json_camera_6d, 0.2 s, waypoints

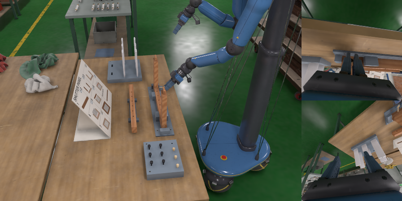R 177 -477 1788, -45 60 66, -36 56 -75, 72. L 102 -85 1731, -68 66 32, 10 51 -85, 11. Base. Camera 982, -2 -81 -59
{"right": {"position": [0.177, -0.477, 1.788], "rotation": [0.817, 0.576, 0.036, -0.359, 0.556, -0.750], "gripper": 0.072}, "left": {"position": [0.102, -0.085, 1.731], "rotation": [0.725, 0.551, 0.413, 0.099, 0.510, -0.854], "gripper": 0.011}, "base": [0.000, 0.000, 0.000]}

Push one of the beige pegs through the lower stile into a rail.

{"right": {"position": [0.177, -0.477, 1.788], "rotation": [0.816, 0.576, 0.036, -0.359, 0.556, -0.750], "gripper": 0.072}, "left": {"position": [0.097, -0.085, 1.731], "rotation": [0.726, 0.550, 0.414, 0.100, 0.510, -0.854], "gripper": 0.000}, "base": [0.000, 0.000, 0.000]}
